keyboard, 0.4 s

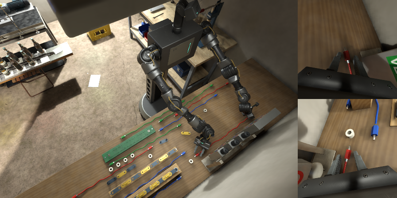R 394 1265 216, -21 74 -63, -83 21 52, 38. L 895 1267 531, 65 76 0, 13 -10 -99, 38. Base. Camera 2145, 1 88 48, 100 -1 0

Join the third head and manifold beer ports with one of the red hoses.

R> x38 L> x38
